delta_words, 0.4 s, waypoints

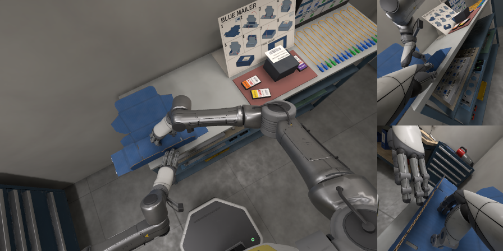R -167 888 281, -1 100 0, -90 -1 -45, 59, tips 13 13 133, 25 88 135, 6 89 135, -11 89 131. L -133 893 107, 1 100 10, -12 10 -99, 40, tips 30 -105 101, 29 -155 104, 5 -167 109, -17 -153 108. Base. Camera 1786, -6 93 36, 100 7 0

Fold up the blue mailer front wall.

R right 1 down 6 near 1 tipaway 0 close 1t500501500i500501500m501501501r500500500 L left 2 down 1 away 3 tipaway 0 close 1t500500500m499501501r495494489 B500500500
